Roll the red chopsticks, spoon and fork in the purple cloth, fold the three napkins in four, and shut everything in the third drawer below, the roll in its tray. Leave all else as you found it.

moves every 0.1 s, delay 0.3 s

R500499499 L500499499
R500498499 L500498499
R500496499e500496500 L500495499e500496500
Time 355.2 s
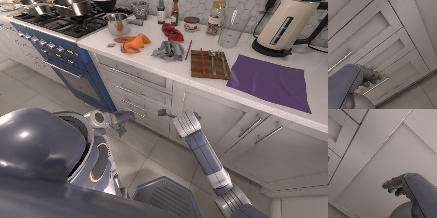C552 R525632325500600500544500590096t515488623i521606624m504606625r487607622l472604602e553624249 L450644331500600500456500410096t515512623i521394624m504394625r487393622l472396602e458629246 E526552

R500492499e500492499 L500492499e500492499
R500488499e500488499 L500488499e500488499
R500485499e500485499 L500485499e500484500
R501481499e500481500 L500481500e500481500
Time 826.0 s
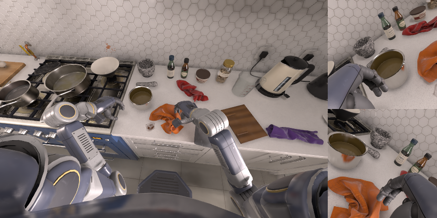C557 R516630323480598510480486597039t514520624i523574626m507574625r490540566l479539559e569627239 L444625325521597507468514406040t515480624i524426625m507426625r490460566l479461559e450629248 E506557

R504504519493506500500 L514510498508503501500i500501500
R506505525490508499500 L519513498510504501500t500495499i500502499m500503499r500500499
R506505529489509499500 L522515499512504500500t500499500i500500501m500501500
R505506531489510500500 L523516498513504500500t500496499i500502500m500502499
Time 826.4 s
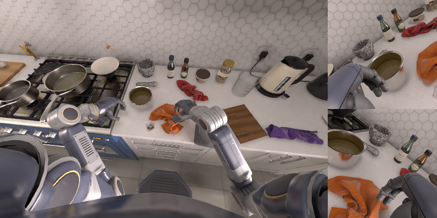C557 R517631326481598506483491598039t514520624i523574626m507574625r490540566l479539559e572626245 L446627325521597511467518407039t515480624i524426625m507426625r490460566l479461559e449629241 E506557

R505507531489510500500m500501500 L522516498513505500500t500501500i500501500m500500501
R506507530488510500500 L522516498513505500500
R506507528489509500500t501499500i500501500m500501500 L522517499513504500500m500499500
R505509524490508500500 L520517500513504500500t500496500i500502500m500502499
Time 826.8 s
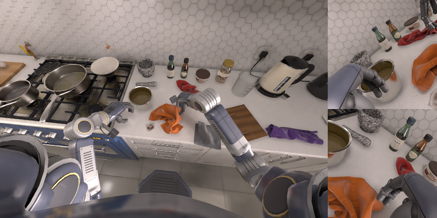C557 R519634337481598492496507600039t514520624i523574626m507574625r490540566l479539559e577619265 L455633325521594526461532414035t515477624i524427626m506428625r490460566l479461559e444625221 E506557

R504513519491507500500t500498500i500502500m500501500 L518517502511504500500t500499501m500502500
R503517514493506500500 L516518504510503499500t500496500m500503500
R502519509494506501500t500498500m500502500 L514518505509503499500t500500501m500501500
R501520505494505501500i500501500e497497505 L512519506508503499500
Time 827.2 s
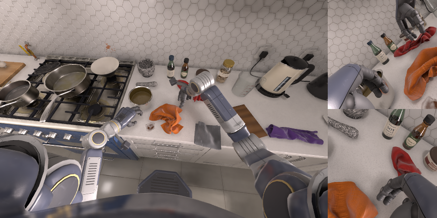C557 R522637349479595478510524597041t515519624i523575626m507575625r490540566l479539559e576612279 L465640326523588541455547424033t515477624i524429625m506428625r490460566l479461559e439619210 E506557

R501520504495504501500 L511518507508503499500t500501500
R501518503496503501500 L510516506507503499500
R500516502497503501500 L508513505506502499500
R500511501498502500500 L506509504505501499500
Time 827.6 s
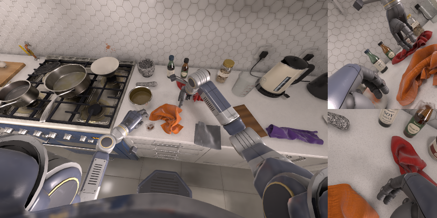C557 R522645354476592470518535592044t515517624i523576626m507577625r490540566l479539559e574610283 L471648328527582551453557433030t515475625i524431625m506431625r490460566l479461559e435618210 E506557

R500506500499502500500 L504505502503501500500
R501502500
hold
hold
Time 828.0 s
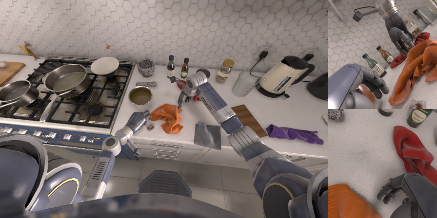C557 R522652355474590465521540589045t515517624i523577626m507577625r490540566l479539559e572610283 L475654331529576557452564440030t515475624i524431625m506431625r490460566l479461559e436620212 E506557

hold
R499501499499500499500t500503500i500498500m500499500 L501501500
R498503498499501498500t500509499i500495499m499496499r500500498l500501499 L503501502
R497505498499502496500t500501500i500499500m500499500r499500500l500501500 L504502503
R497507498499502496500t500506499i500496499m500496499r500500499l500500499 L505502503
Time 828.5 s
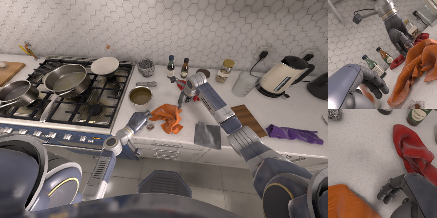C557 R523653356473590466522540589045t515517624i523577626m507577625r490540566l479539559e572609284 L475655332530576558451564441030t515475624i524431625m506431625r490460566l479461559e437620213 E506557

R497506498499502497500t500500501i500497500m500498500r500500501l500500501 L506501504
R498504497500501498500t500503500i500496500m500496500 L506500505500501499500t500499500i500499500
R498502495t500502501i500497501m500496501 L506500504t500499500i500501500m500501500
R498501494t500503500i500496500m500496500 L505500504500500500500i500499500m500499500
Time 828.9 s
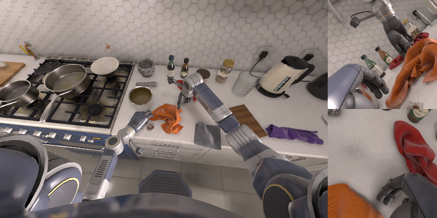C557 R522655355477590464526541587037t515522624i523574625m506575625r490540565l478539559e571609285 L477656333530576558451564441030t515475624i524431625m506431625r490460566l479461559e437621214 E506557

R499500494t500503500i500495500m500495500 L506500504t500496499i500502500m500502500
R499500495t500504500i500494500m500495500 L506500503t500501500i500501500m500501500
R499501495t500504500i500495500m500495500 L505499504t500501500
R499501495t500504500i500495500m500495500 L505499504t500500501i500502500m500502500
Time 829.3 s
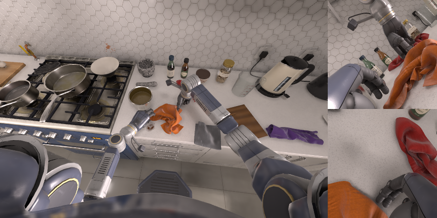C557 R521657353478591465527541587028t515525624i523568625m506569625r490540566l478539560e570610284 L479656336530576558451564441029t515475624i524430625m506430625r490460566l479461559e437622218 E506557

R499500496t500504500m500495500 L505500503t500496500i500501500
R499500496t500504500i500497500m500496500 L503500501t500498500i500502500m500503500
Rt500504500 Lt500496499
R500499498t500507498i500495499m500497499r500500499l501500499 L499499498t501491498i500504499m500504499r500499498l500500498
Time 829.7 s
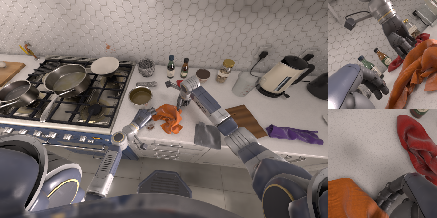C557 R520657352478591465527541587018t515529624i523562625m506563625r490540566l478539560e570611283 L482656338530576558451564441027t515474624i524432625m506432625r490460566l479461559e438623219 E506557

Rt501515495i499491497m500493497r500500497l501500497 L498499497t500497500i500504500m500504500r500500501l500500501
R501498499t502519492i498489496m499490495 L498500497t499499501m500504501r500500501
Rt502515494m499492497r500500497l501500497 L499500497t499500501i500503501m500503501
Rr500500497l501500498 L499500497t500497500i500504500m500505500
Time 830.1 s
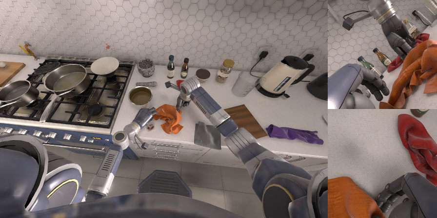C557 R520657351478591465527541587009t515535624i524558625m506559625r490540566l479539559e570611282 L482656338530576558451564441019t516469624i524434625m506436625r490460565l479460559e438623220 E506557

R500499499l500500498 L499499498t500496500i500505500
Ri499492497m500495498r500500497l500500498 L499499498t500497499i500501499m500502499l500500499
R500498499t502513495l500500498 L499499497t501491497i499504499m500504498r500500498l500500498
Rr500501497l500501498 L498500497t500497500i500504500m500505500r500500499l501500500
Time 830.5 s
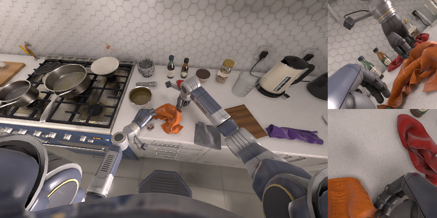C557 R520657351478591464527541587000t516542622i523554624m506553623r490540562l479539556e570611282 L482656337530576558451564441012t515467624i524439625m506441626r490460566l479461560e438623219 E506557

Ri498491497m500495498l500501498 Li500502501m500503501r500500501
Rr500501498 Lt499501502i501503501m500503501r500500501
Rt501514495m500494498r500501498l500501499 L500499499t500498501i500504500m500505500
Rm500494497l500501499 Lt500496500i500506500m500505500
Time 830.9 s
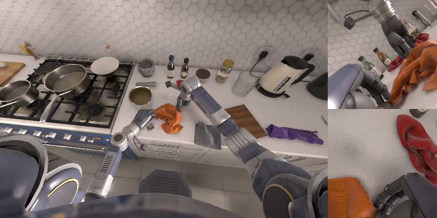C557 R520657351478591464527541587000t516542622i524554624m506553623r490540559l479540553e570611283 L481656336530576558451564441000t516460623i523444625m506446624r490460565l479461559e437623218 E506557

Ri498490497r499501499 Lt500494500i500506500m500506500
Rt501515494m499493497r499502499 Lt500492499i500506498
Lt500492498i499504499m499505498
Ri497489496m499492497 Lt501483494i498506498m498510495r500500498l500500498
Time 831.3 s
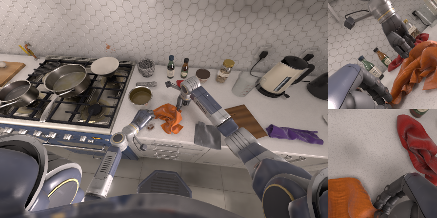C557 R520657351478591465527541587000t516542622i524554625m506553624r490542556l478541551e570611283 L481656336530576558451564441000t515461625i524447626m507449626r490460566l479461560e437623218 E506557

Rt501516493 Lt502476490i497509496m498513492r500500497
Rt501517493 Lt502475489i496510496m498514492r500500497l500500497
Rm500493496 Lr500500497
Lr500500497l501500498
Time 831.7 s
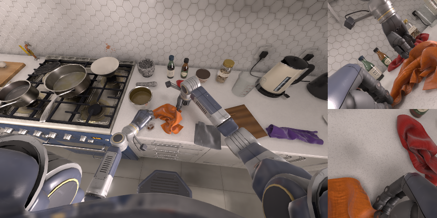C557 R520657351478591465527541587000t516541623i524553625m506552624r490543556l478542551e570611283 L481656336530576558451564441000t515460626i524452625m506449628r490460566l479461559e437623218 E506557

Li498512495r500500497l501499498
Lr500500497l501499498
Ll500500498
Lr500499497l500500498
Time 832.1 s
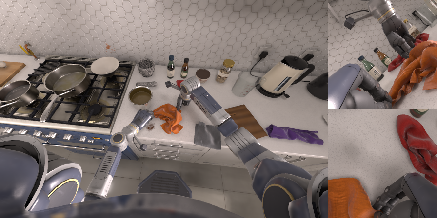C557 R520657351478591465527541587000t516541623i523553625m506552624r490543556l478542551e570611283 L481656336530576558451564441000t517458625i522450626m508451626r490460562l479460556e437623218 E506557

Lr500500498
Lt500482492i496508496m497509494r500499500
L499499498t499490497i497504499m498504497r500500503l501501502
R500499499 Lt498506500i499492500m499492499r500500504l500501505
L498499498t498503500i499496500m499496499r500500507l500501505
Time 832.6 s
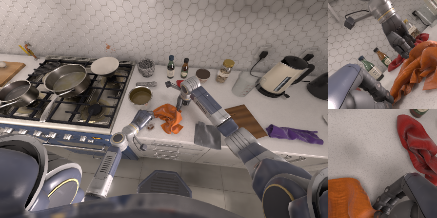C557 R520657351478591464527541587000t516541623i523553625m506552624r490543556l478542551e570611283 L481656336530576558451564441000t517457625i525451625m508451626r490460558l479460553e437623218 E506557

L498499498t497511500i500491500m499488499
L498499497t498504500i500497500m499496500l500500502
Lt499509500i500491500m500491500l500500502
L498499498t500502500i499498500m500498501
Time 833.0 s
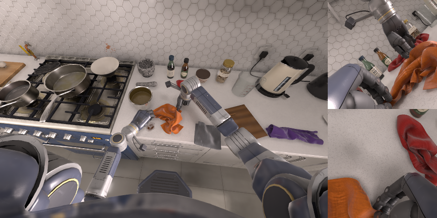C557 R520657351478591464527541587000t516541623i523553625m506552624r490543556l478542551e570611283 L480656336530576558451564441000t516461624i524446625m507446625r491460564l479461558e437622218 E506557

L498499498t500509500i499491500m500491500
L498499498i500493500
L499499498
L499499498
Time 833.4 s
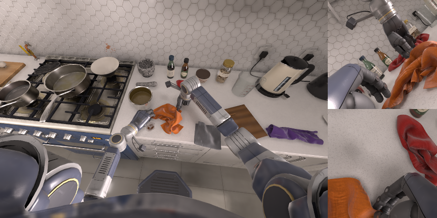C557 R520657351478591465527541587000t516541623i523553625m506552624r490543556l478542551e570611283 L479655335530576558451564441015t515468624i524439626m506438625r491459566l479461560e437622217 E506557

hold
hold
hold
L500500500500501504500t500499500i500501500m500501500
L499501502500501507500m500499500
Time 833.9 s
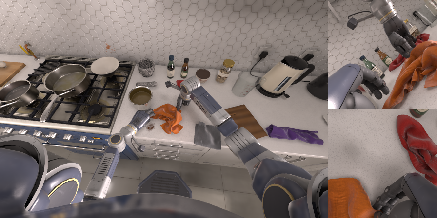C557 R520657351478591465527541587000t516541623i523553625m506552624r490543556l478542551e570611283 L479655335530576558451564441028t515475624i524432626m506431625r491459566l479461560e437622216 E506557

L498502504500502510500t501494499i499503499m500502499l500500499
L497503504500503512500t500498500i500502500m500503500l501500500
L499502504499502513500t501495499i500503500m500502500l500500499
L501502503498502513500t500500501i500501500m500501500l501500500
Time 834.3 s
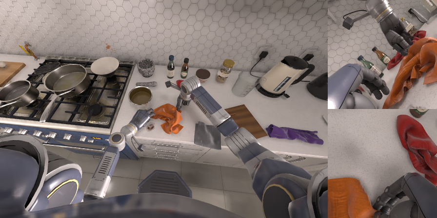C557 R520657351478591465527541587000t516541623i523553625m506552624r490543556l478542551e570611283 L478656336524579557444559442026t515473624i524433625m506432625r491459566l479461560e437623218 E506557

L503502501498502514500t500497500i500501500m500501500
L504502501498501514500t500493498i499503499m500504499r499500498l500500498
L505502501498501515500t501487496i499507498m500506498r499500497l500500497
L504501501498501514500t500502501i500502501m500502501r500500501l500500501
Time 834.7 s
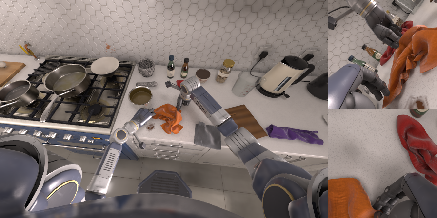C557 R520657351478591465527541587000t516541623i523553625m506552624r490543556l478542551e570611283 L478657338512583555433548443020t515469624i524435625m506434625r491459566l479461559e437624220 E506557

L503501501498500512500t500502501i501499501m500499501r500500502l500500502
L503501500499500509500t499506502i501499501m500500501
L502499500t500499500i500502500
L501499500t501493498i499505499m500504499r500500498l500500498
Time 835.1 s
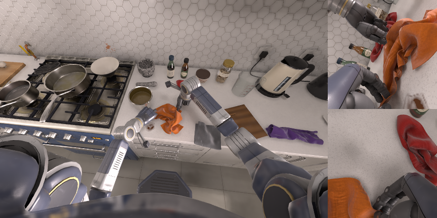C557 R520657351478591464527541587000t516541623i523553625m506552624r490543556l478542551e570611283 L479658338495585552424531443010t515464623i523439625m506438625r490460565l479461558e440625224 E506557

Lt501486495i499508497m500507497r500500497l501500497
L501500500t501487495m500507497r500500497
Lt499506502i501498501m500499501r500500502l500500502
L501500500t500503502i500500501m500498502r500500502l500500502
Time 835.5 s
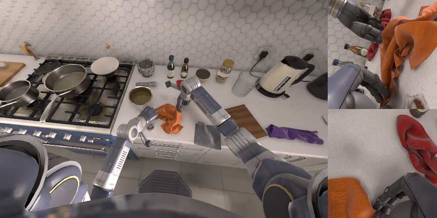C557 R520657351478591465527541587000t516541623i523553625m506552624r490543556l478542551e570611283 L480658339490585552423526443006t516462623i523442625m506440624r490460565l478461558e441626225 E506557

L501499500t501495498i499504499m500502499r500499499l500499499
L501499500t502484494i498509497m499508497r500500497
Lr500500497
Lt499509503i501497501m500500503r500501503l500501503
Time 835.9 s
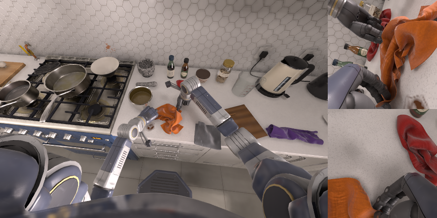C557 R520657351478591464527541587000t516541623i523553625m506552624r490543556l478542551e570611283 L480658339490585552423526443000t516458622i523444624m506443624r490459565l479461558e441626226 E506557

Li501497501m501500503
Lm501501502
L501500500m500504500
Lm500505500
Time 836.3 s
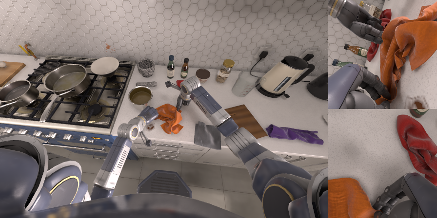C557 R520657351478591464527541587000t516541623i523553625m506552624r490543556l478542551e570611283 L480658339490585552423526443000t515459622i523444625m506446624r490460564l478461558e441626226 E506557

Lm500505500
L500499499t501497500i500501500m500501500
Lt501490497i499505498m500503497r500499498l501500498
Lt501487496i499506498m499504497r500500497
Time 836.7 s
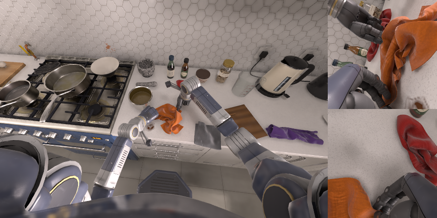C557 R520657351478591465527541587000t516541623i523553625m506552624r490543556l478542551e570611283 L480658340490585552423526443005t515465624i524441625m506450625r490460566l478461560e441626226 E506557

Li499505498r500500497l501499497
Lt501490497r500500497
Lr500500497l501500497
Lm500506497r500500497l500500498
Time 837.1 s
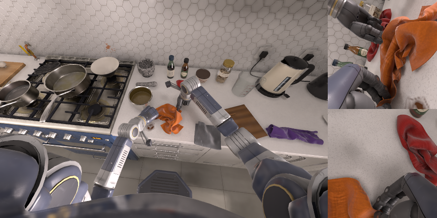C557 R520657351478591465527541587000t516541623i523553625m506552624r490543556l478542551e570611283 L480658340490585552423526443000t516460623i523446624m506451625r490460564l479461558e441626226 E506557

Lt501491497i499504499r500500497l500500498
Lt501490496r500500497l500500498
Ll500499498
Lt501489496m499507497r500499498l500499498
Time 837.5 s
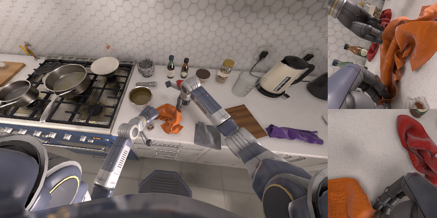C557 R520657351478591465527541587000t516541623i523553625m506552624r490543556l478542551e570611283 L480658340490585552423526443000t516459623i523446624m506451625r490460560l479460555e441626226 E506557

Li499505498m499507496l500499498
Lt501488495
Lm500507496r499499499l500499499
Lt501487495
Li499506498r500499499
R500499499 Lt501486495m500507496r500498499
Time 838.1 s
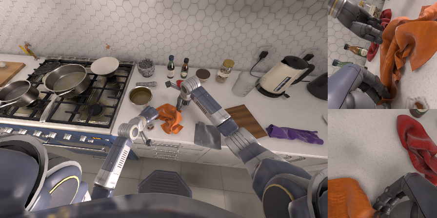C557 R520657351478591465527541587000t516541623i523553625m506552624r490543556l478542551e570611283 L480658340490585552423526443000t516459623i523446624m505452625r490459557l478459551e441626226 E506557

R500497499501499500500 L500497498t501486494
R501494499502498499500 L501494497500501499500t501485494m499508496
R501491498503497499500 L502491496i499507498
R501487498504495499500 L502488494499501499500t501484493m499509495
R502483498505493498500 L502484493499501498500i499507497
R503479498506492497500 L503480492499502497500t501483493i498508497m499509495
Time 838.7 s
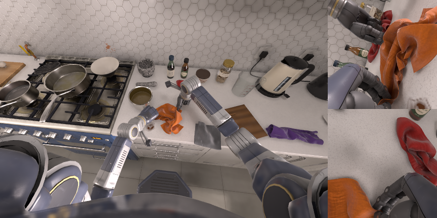C557 R520655351479592466526539588000t516541623i523553625m506552624r490543556l478542551e571611282 L481657339492585552422527443000t516459623i523446624m506452625r490457556l478458551e441626226 E506557

R503476498507491497500 L504477490499503497500t501482493
R503475498508489498500 L505475489499503497500
R504475498508488498500 L506474489499504498500
R504475498508488498500 L508474489498505498500t501481492m497510494
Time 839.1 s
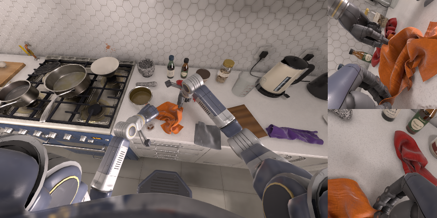C557 R522648351486595472517531594000t516541623i523553625m506552624r490543556l478542551e573611282 L482649336496586551422529445000t517459623i523446625m508452625r490457556l478458551e440626225 E506557

R505475499509488498500e512495499 L509474488498505498500i499509496
R505475499509488498500 L510475487499506498500
R506475499508487498500 L511475486499507499500
R506476499508486498500 L511474486498507499500
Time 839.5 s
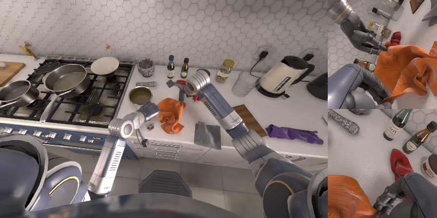C557 R523637351493598482501518598000t516541623i523553625m506552624r490543556l478541551e576610281 L485638332502587549419530449000t517459623i523446625m508452625r490457556l478458551e440626226 E506557

R506476499508486498500 L512474486498507499500
R506476499508486498500 L512475486499507499500
R506476500509486499500 L512475486499508499500
R506476499508486499500 L512475486498508500500
